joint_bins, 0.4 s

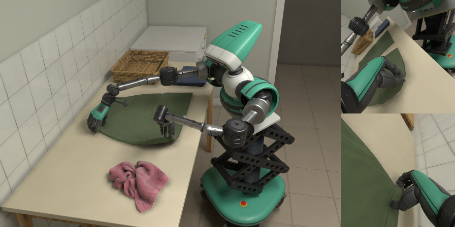R joints 104 15 -81 27 88 -51 -38, 820 -198 17, 20 -23 -95, 75 66 0, 54, tips 15 11 125, 20 82 126, 4 78 126, -13 80 122, -27 80 109. L joints 106 42 -81 86 126 -89 -77, 516 109 69, -1 -3 -100, 55 84 -3, 0, tips 16 -41 124, 22 -55 127, 8 -54 126, -13 -48 122, -27 -49 110. Torso joints 119. Base. Camera 977 1436 1046, -28 -81 -52, -93 35 -4

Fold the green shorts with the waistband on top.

128 133 127 137 126 128 133 111 128 131 128 128 127 128 128 122 128 128 122 128 128 122 128 128 128 128 128 128 128 128 0 128 128 128 128 128 128 128 128 128 128 128 128 128 128 128 128 128 128 128
